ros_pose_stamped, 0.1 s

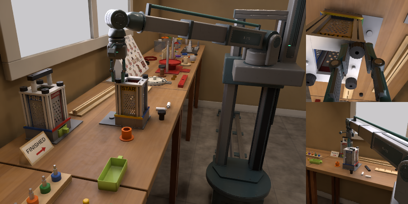R 639 -614 217, 0 0 -100, 21 -98 0, 24. Base. Camera 1564 -240 508, -90 -22 -37, -24 97 2
pose: {position: {x: 0.6389, y: -0.6140, z: 0.2169}, orientation: {x: 0.994, y: 0.105, z: 0.002, w: 0.001}}
gripper: {position: 0.0244}
base: {forward: 0.0000, left: 0.0000, turn_left: 0.000}

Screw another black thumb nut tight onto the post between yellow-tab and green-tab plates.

pose: {position: {x: 0.6389, y: -0.6140, z: 0.2171}, orientation: {x: 0.976, y: -0.216, z: -0.002, w: -0.001}}
gripper: {position: 0.0168}
